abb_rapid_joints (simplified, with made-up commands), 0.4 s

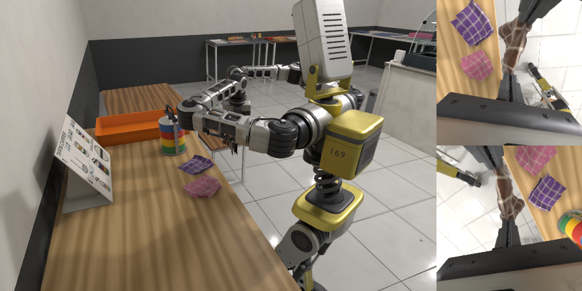R joints 99 18 -91 79 -77 91 101, 481 -40 252, -6 6 -100, 64 77 1, 2. L joints 94 24 -82 106 93 -94 43, 397 33 252, 6 -5 -100, -64 -77 0, 3. Torso joints 445. Base. Camera -343 836 760, 64 -60 -48, -69 -73 0
T_ROB_R: MoveAbsJ [98.9,17.8,-91.5,78.6,-77.3,91.5,101.1], v10, fine, tool0;
T_ROB_R: g_MoveTo 1.8;
T_ROB_L: MoveAbsJ [93.7,23.8,-82.4,106.0,92.9,-94.4,42.6], v10, fine, tool0;
T_ROB_L: g_MoveTo 3.0;
Set_torso [444.6];
Set_base [0.0,0.0,0.0];

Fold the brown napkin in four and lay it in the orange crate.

T_ROB_R: MoveAbsJ [98.9,17.7,-91.5,78.6,-77.4,91.6,101.2], v300, fine, tool0;
T_ROB_R: g_MoveTo 3.2;
T_ROB_L: MoveAbsJ [93.7,23.9,-82.4,106.2,92.9,-94.3,42.6], v200, fine, tool0;
T_ROB_L: g_MoveTo 0.0;
Set_base [0.0,0.0,-10.7];
